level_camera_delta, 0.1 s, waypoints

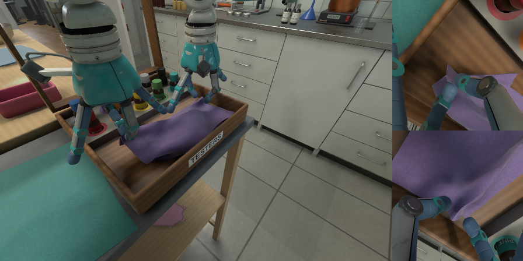R 11 218 378, 2 100 3, -73 -1 68, 22, tips 0 -18 123, 96 0 108, 0 18 123, -94 0 111. L -121 199 223, 0 100 0, -74 0 68, 0, tips 0 4 123, 83 0 119, 0 -9 123, -83 0 119. Base. Head -29 41. Camera 1124, 0 66 75, 100 0 0

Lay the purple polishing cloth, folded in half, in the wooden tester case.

R499499500500498500507t500496501i499500500m500504500r497500497 L500497499500499500500t500475480i503500498m500536469r498500498 B499500500 E505500
